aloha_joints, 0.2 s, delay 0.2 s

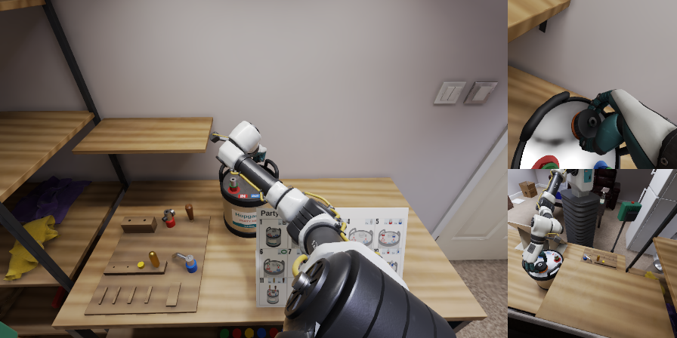R joints 21 48 75 14 -80 58, 445 -652 218, 1 2 -100, 35 -94 -1, 51, tips 15 12 125, 25 78 125, 6 78 126, -10 43 56, -22 42 51. Torso joints 436. Base. Head -56 38. Camera 39 -78 772, 44 -65 -62, -83 -56 0
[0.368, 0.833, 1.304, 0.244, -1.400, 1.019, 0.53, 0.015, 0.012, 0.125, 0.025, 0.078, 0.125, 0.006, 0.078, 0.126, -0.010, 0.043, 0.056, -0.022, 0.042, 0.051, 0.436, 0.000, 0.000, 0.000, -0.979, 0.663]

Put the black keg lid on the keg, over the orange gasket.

[0.761, 0.617, 0.827, -0.198, -1.652, 1.492, 0.38, 0.015, 0.022, 0.124, 0.024, 0.072, 0.125, 0.006, 0.073, 0.125, -0.010, 0.043, 0.056, -0.021, 0.041, 0.051, 0.436, 0.000, 0.000, 0.000, -0.978, 0.663]
